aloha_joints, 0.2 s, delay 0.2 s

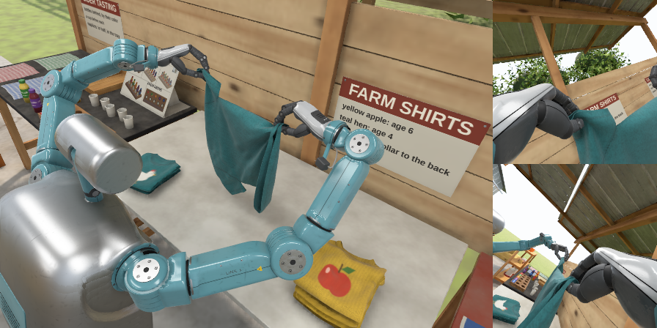R joints 112 40 -28 57 132 -92 -31, 532 -244 481, 2 77 -64, 14 63 76, 0, tips 15 43 122, 21 56 125, 5 55 124. L joints 153 43 -89 99 88 -42 61, 551 63 521, 45 -61 -65, -72 19 -67, 0, tips 16 -43 122, 21 -56 125, 4 -53 123. Torso joints 165. Base. Camera -81 -655 906, 61 52 -60, 67 -74 4
[2.670, 0.754, -1.558, 1.726, 1.528, -0.740, 1.062, 0.00, 0.016, -0.043, 0.122, 0.021, -0.056, 0.125, 0.004, -0.053, 0.123, 1.951, 0.706, -0.495, 0.991, 2.300, -1.607, -0.541, 0.00, 0.015, 0.043, 0.122, 0.021, 0.056, 0.125, 0.005, 0.055, 0.124, 0.165, 0.000, 0.000, 0.000]

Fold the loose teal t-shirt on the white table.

[2.669, 0.754, -1.558, 1.726, 1.527, -0.740, 1.063, 0.00, 0.017, -0.056, 0.116, 0.020, -0.045, 0.120, 0.004, -0.051, 0.122, 1.951, 0.705, -0.496, 0.989, 2.299, -1.607, -0.542, 0.00, 0.017, 0.057, 0.116, 0.020, 0.045, 0.120, 0.004, 0.052, 0.123, 0.165, -0.108, -0.036, 0.002]
